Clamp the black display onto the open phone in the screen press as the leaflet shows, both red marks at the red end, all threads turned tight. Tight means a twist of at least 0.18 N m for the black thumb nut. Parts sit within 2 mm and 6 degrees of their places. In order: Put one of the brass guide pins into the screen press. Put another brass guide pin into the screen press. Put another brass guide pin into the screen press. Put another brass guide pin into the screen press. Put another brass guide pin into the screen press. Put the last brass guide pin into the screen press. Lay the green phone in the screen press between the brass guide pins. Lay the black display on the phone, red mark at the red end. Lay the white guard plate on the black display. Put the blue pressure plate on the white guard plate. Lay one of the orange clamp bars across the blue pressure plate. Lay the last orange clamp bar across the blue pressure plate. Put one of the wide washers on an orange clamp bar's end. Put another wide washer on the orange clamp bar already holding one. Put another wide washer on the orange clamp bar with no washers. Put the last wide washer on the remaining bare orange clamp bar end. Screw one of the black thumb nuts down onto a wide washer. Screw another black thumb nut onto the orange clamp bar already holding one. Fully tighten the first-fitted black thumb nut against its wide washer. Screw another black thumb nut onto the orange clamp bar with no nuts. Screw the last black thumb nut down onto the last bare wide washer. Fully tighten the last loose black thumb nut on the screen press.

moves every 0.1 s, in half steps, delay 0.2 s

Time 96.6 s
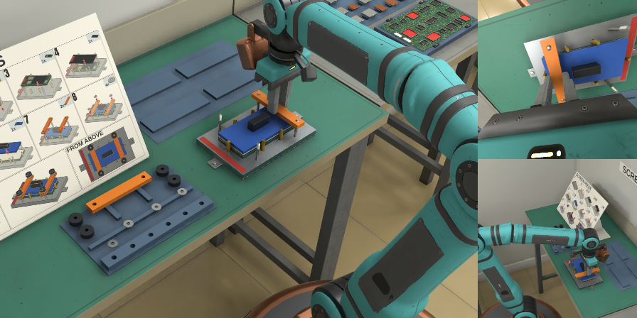C543 R535736538500600500427500432021

hold
hold
R501500499500498500510
R501500499500498500505
hold
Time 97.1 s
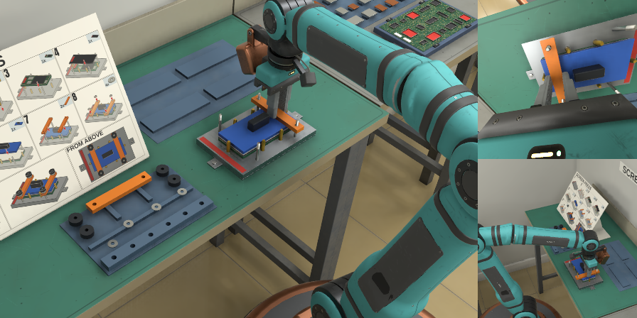C543 R535739538500600500427500432021

hold
hold
hold
R501478499
R497458494500498500500
